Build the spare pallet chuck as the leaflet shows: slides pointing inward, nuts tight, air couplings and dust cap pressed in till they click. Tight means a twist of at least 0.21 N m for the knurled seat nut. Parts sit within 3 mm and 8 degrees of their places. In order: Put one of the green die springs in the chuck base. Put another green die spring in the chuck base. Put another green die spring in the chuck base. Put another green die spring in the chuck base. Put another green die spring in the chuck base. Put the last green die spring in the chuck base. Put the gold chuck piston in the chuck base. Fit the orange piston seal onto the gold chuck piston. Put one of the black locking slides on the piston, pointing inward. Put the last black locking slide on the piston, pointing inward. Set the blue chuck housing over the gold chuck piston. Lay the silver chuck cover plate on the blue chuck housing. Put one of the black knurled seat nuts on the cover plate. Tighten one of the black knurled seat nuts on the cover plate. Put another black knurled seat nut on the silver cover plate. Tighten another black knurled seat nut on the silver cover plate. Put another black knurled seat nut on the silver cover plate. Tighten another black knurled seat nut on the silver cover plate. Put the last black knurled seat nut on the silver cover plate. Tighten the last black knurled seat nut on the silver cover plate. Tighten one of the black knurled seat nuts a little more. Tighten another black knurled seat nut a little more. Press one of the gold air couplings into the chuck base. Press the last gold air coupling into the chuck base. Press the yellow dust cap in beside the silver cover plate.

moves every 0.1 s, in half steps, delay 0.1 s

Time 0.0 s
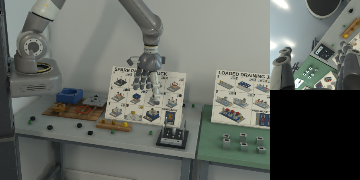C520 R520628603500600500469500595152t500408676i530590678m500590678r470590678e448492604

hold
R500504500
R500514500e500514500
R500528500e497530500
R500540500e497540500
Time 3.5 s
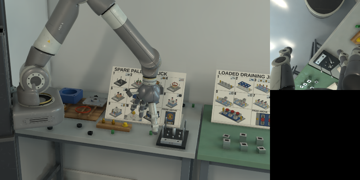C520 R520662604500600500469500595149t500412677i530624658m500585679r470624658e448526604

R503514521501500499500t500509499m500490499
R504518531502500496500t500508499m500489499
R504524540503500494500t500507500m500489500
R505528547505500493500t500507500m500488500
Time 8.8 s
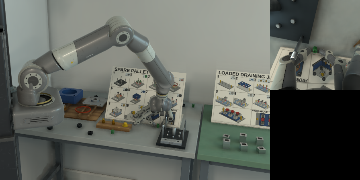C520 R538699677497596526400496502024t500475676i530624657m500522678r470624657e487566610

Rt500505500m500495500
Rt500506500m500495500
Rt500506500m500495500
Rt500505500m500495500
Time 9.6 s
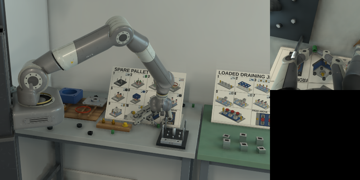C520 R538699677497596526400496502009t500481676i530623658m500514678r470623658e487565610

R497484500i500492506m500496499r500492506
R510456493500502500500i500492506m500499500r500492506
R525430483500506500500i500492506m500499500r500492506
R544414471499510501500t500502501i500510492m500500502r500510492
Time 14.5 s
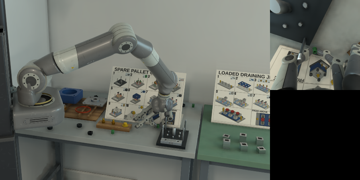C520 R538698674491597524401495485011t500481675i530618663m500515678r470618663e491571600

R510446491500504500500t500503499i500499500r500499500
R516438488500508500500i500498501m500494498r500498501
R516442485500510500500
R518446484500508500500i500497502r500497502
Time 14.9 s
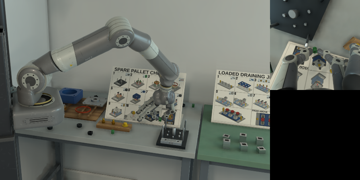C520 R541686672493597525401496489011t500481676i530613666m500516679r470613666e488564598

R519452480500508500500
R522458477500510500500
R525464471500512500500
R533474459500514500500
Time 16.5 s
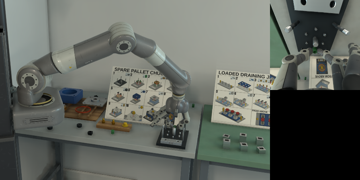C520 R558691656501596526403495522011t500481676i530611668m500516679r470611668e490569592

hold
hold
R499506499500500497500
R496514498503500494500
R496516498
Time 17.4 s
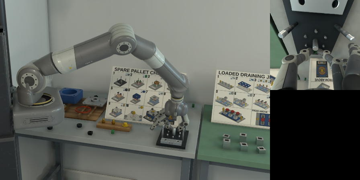C520 R558695656504596528402497522011t500481676i530611668m500516678r470611668e491570590

hold
Rt500501500m500497499
Rt500499500m500499500
Rt500498500m500502500
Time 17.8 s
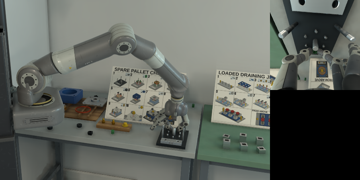C520 R558695656504596528402497522011t500481676i530611668m500516679r470611668e491570590

Rt500497500m500503500
Rt500496500m500504500
Ri500501499m500504500r500501499
Rt500499500i500507495r500507495
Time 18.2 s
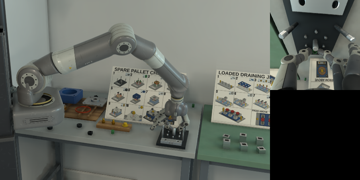C520 R558695656504596528402497522018t500478676i530611668m500519679r470611668e491570590

Ri500510493r500510493
R499494501i500510492r500510492
R499484501i500507494r500507494
R500466500i500504496m500500499r500504496
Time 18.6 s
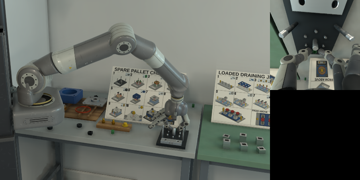C520 R558694656504596528402497522021t500477676i530620661m500521679r470620661e490569590

R500448500i500503497r500503497
R495440494497506503500
R485444487495520507500i500501499r500501499
R468458480494542511500
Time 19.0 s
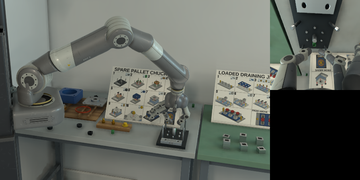C520 R557684655504596527403497524020t500477676i530624657m500521678r470624657e487563590

R450470478491564517500i500501500r500501500
R438480486489578521500
R433490501488584519500
R432498511489584518500
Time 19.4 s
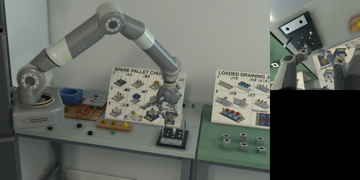C520 R545677652503598519430489570021t500477676i530625656m500521678r470625656e479550595

R429502514489584515500e456462565
R430506510490584512500e454466566
R430508507491584511500
R432512503491586511500
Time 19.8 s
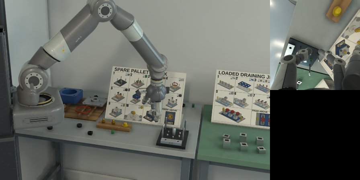C520 R530678654502599510488490599021t500477676i530625657m500521678r470625657e469542608

R432512500490586509500
R432514503490584507500
R432514503490584504500
R433514501490584504500
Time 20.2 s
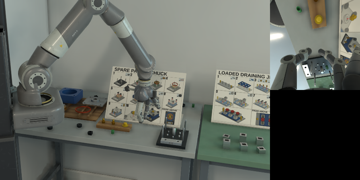C520 R517680655500600504545496589021t500477676i530625657m500521678r470625657e460537620

R433512501489584502500
R432514503489586499500
R432516503489586499500
R433518501487584498500
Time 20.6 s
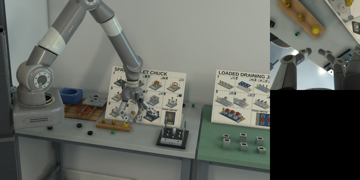C520 R500684655499600496593503536021t500477676i530625657m500521678r470625657e450535631

R433522501487584495500
R435524503488582492500
R442526502488576492500
R452524501492562494500
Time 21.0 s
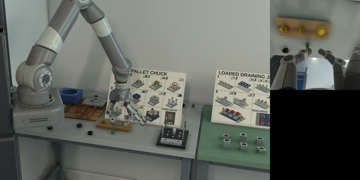C520 R486689655497599488596499473021t500477676i530625657m500521678r470625657e440536643

R467518500496542496500
R483508499499522496500
hold
hold
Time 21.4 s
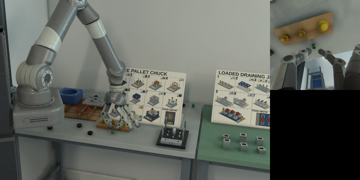C520 R479692655497599486585495447021t500477676i530625657m500521678r470625657e434539650

hold
R500514500t500496500m500503500
R497528500499500501500
R497532500m500503500
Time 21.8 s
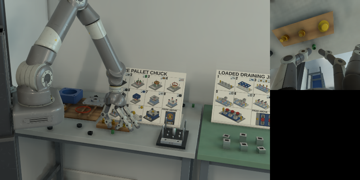C520 R480693655497599486585495448021t500477676i530625657m500521678r470625657e435539650

R500526500
R500516497
hold
hold
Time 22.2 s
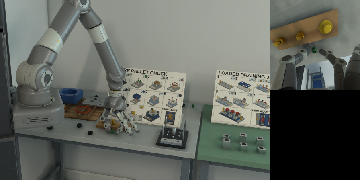C520 R479699655496599485585495448027t500473676i530625657m500524678r470625657e437543653

Rt500504500m500496500
Rt500505500
Rt500505500m500496500
Rt500505500m500496500
Rt500505500m500496500
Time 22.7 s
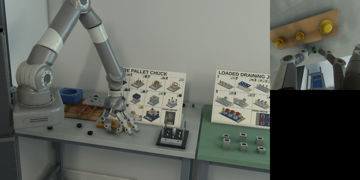C520 R479699655497599485585495448020t500477676i530625657m500521678r470625657e438543653

Rt500505500m500496500
Rt500505500m500496500
Rt500502500m500495500
Rt500502499i500499501m500496499r500499501
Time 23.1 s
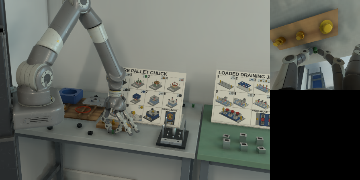C520 R479699655497599485585495448012t500482676i530625657m500518678r470625657e437543653

Rt500503498i500496504m500494497r500496504
R500498500i500493506r500493506
R501488501t500506499i500492506m500493498r500492506
R506474500500502500500i500494505r500494505
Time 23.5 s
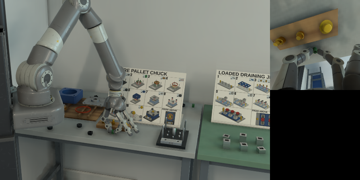C520 R479699655497599485585495448011t500482676i530621660m500516678r470621660e437543653

R524462497501510501500t500505499i500494505r500494505
R550454492501520499500i500493505r500493505e502488485
R581454488501530499500i500497502r500497502e515498489
R601454486501540499500
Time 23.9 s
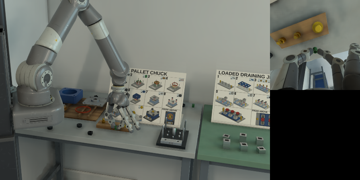C520 R485691654496599486581495441011t500483676i530614666m500517678r470614666e436540650

R613454484500542500500i500499501r500499501
R615456484499542499500
R615460487500540497500
R618464490500536497500i500502498r500502498
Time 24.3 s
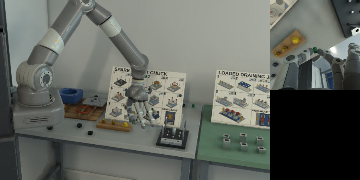C520 R505682651493599488562495422011t500483676i530612667m500517678r470612667e444543648

R619472494500530500500
R622480497500528500500
R622492497501524499500
R620502498501522499500
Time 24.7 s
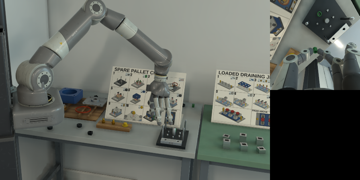C520 R534674649490599490537494407011t500483676i530609670m500517678r470609670e458553648

R610522502501524501500
R597542506501524501500
R570562509501522499500
R545570511501520499500
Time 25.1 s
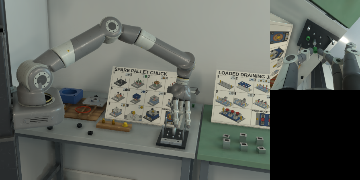C520 R559679649486599492519495402011t500483676i530608670m500517678r470608670e477574644

R522558510501514499500
R508538506
R501516501
R500504500
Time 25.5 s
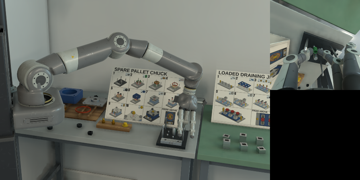C520 R565691651485599493509495401011t500483676i530608670m500517678r470608670e483588642

hold
hold
R496504504500500494500
R491508505499500493500
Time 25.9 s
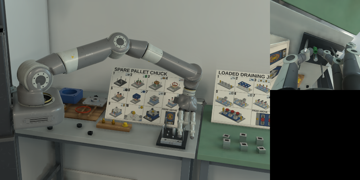C520 R565691651486599494509495401011t500483676i530608670m500517678r470608670e483588642

R491510505497500494500
R497514503
R500514500
R500512500
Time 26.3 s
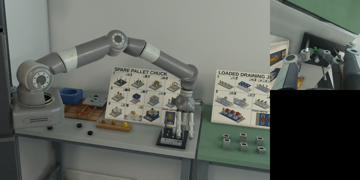C520 R564694652490599493509494401011t500483676i530608670m500517678r470608670e481586645

hold
hold
Rt500503499i500505497m500494498r500505497
Rt500501500i500502499m500498500r500502499
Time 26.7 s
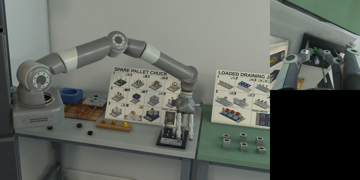C520 R564695652490599493509494401010t500483676i530608670m500517678r470608670e481587645

Rt500499500i500499500m500501500r500499500
Rt500498500i500498501m500502500r500498501
Rt500496500m500503500
Rt500495500m500504500
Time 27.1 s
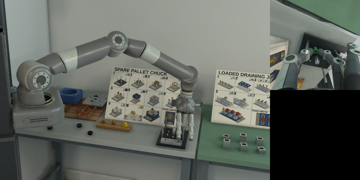C520 R564695652490599493509494401013t500483676i530608670m500519679r470608670e481587645

Rt500493500i500507495m500503499r500507495
Rt500493500i500512491m500501499r500512491
Rt500494500i500513490r500513490
Ri500510492r500510492
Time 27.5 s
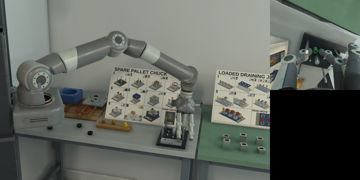C520 R564695652490599493509494401020t500478676i530613666m500522678r470613666e481587645

R500500500i500506495r500506495
R500492500i500504497r500504497
R500480500
R497462503501498499500t500501500
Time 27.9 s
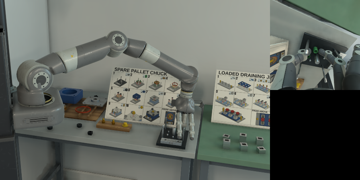C520 R564695652490599493509494401023t500475675i530623659m500521678r470623659e481586645

R495446510501496499500t500502500
R487430528501486499500
R479418549503476497500i500502498r500502498
R471410567504470496500
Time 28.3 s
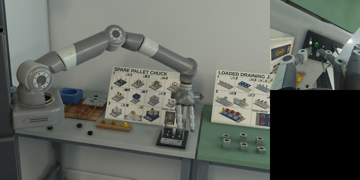C520 R563683655491599494514495401022t500476675i530623659m500521678r470623659e478578645

R468408575504466496500
R467410579506464497500
R464412582506464497500
R462414586504466496500
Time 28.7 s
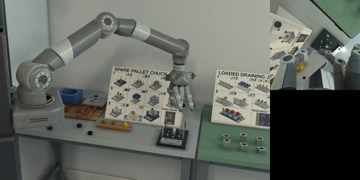C520 R557666668496600496535497406022t500476675i530623659m500521678r470623659e468565649

R462416589504466496500
R462420589503466494500
R460422590502466496500
R460426593502466496500
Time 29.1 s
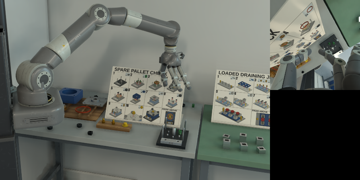C520 R548645690501600499561498421022t500476675i530623659m500521678r470623659e459557651

R460432596502466496500
R462442597503466494500
R460456602503466494500
R457478607502466496500
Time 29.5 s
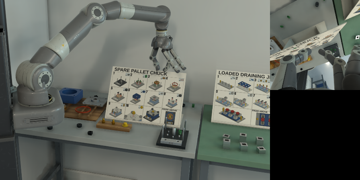C520 R540629711506600501579496439022t500476675i530623659m500521678r470623659e454557655

R452500611502468493500
R453528608503472492500
R451550601503480492500
R454574586505492493500
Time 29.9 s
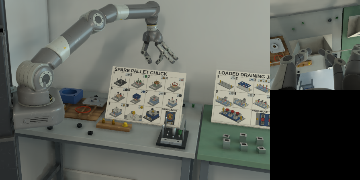C520 R530629735510599504591492460022t500476675i530623659m500521678r470623659e453567663

R451590574506504495500
R451598559509516495500
R452606549509524495500e446512530
R453608540512530495500e445512531
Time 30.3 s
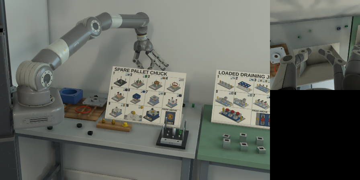C520 R520647752515599506590489459022t500476675i530623659m500521678r470623659e447575671

R452614533513534494500
R452614528514536495500
R452610525513538496500
R457602521511534498500
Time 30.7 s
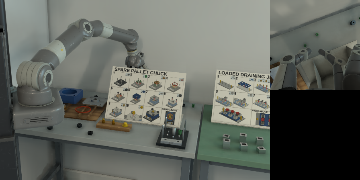C520 R509672761520597510578490438022t500476675i530623659m500521678r470623659e436580678

R464586517510528499500
R474560510507520499500
R486536505506512500500
R494516503503506500500
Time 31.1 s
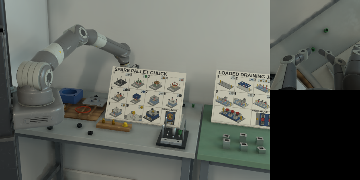C520 R501690765523597511563494422022t500476675i530623659m500521678r470623659e430588683

hold
hold
hold
hold
R499514496t500497500m500503500
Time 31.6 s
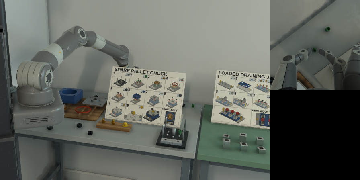C520 R500692765524596512561495421022t500476675i530623659m500521678r470623659e429589684

R497526494
R499532496
R500526497
R500516497
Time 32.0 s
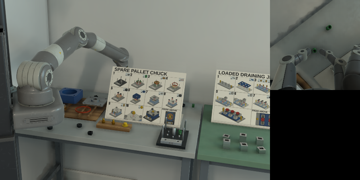C520 R500697765524596512561495421027t500474675i530623659m500524678r470623659e429591684

hold
hold
Rt500503501i500502498m500496500r500502498
Rt500504501m500495500
Rm500495500
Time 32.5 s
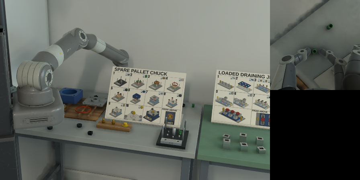C520 R500699765523596512561495421027t500474675i530623659m500524678r470623659e430592684

R500502500t500505500m500495500
Rt500506500m500495500
Rt500506500m500495500
Rt500506500m500495500
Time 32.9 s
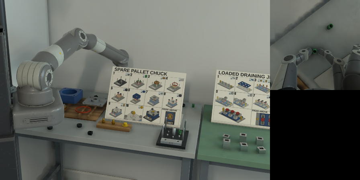C520 R500699765523596512561495421016t500479676i530622660m500518678r470622660e430592684

Rt500502499m500497499
Rt500503498i500499500m500493497r500499500
Ri500496503r500497503
R501500499t500506498i500495504m500492497r500495504
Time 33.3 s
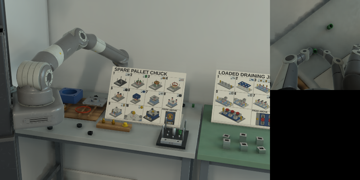C520 R500699765523596512561495421012t500481676i530621660m500516678r470621660e430592684

R500488500i500498502m500493498r500497502
R501472499t500505499m500494498r500497502
R509446498497494500500r500497502
R519422494494488500500m500494498r500496503
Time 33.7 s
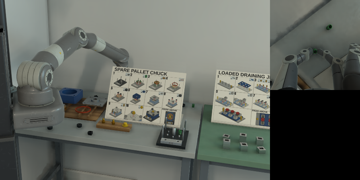C520 R500696765524596512561495421011t500481676i530614666m500516678r470615665e429590684

R531400493492482500500i500501499
R536390489489480499500
R540386488487480498500
R540386485487480498500i500499501
